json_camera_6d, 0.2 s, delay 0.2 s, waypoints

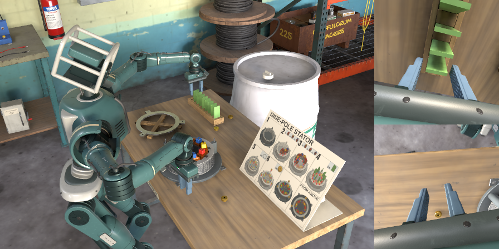R -5 237 1504, 6 85 53, -59 -40 70, 30. L 51 -185 2251, 6 84 53, -88 29 -37, 50. Base. Camera 1130, -5 -85 -53
{"right": {"position": [-0.005, 0.237, 1.504], "rotation": [-0.807, 0.350, -0.475, -0.587, -0.400, 0.704], "gripper": 0.030}, "left": {"position": [0.051, -0.185, 2.251], "rotation": [0.470, 0.448, -0.760, -0.881, 0.294, -0.371], "gripper": 0.050}, "base": [0.000, 0.000, 0.000]}

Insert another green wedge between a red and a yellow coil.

{"right": {"position": [-0.006, 0.236, 1.503], "rotation": [-0.807, 0.350, -0.475, -0.587, -0.400, 0.704], "gripper": 0.030}, "left": {"position": [0.051, -0.185, 2.251], "rotation": [0.474, 0.451, -0.756, -0.879, 0.294, -0.375], "gripper": 0.029}, "base": [0.000, 0.000, 0.000]}
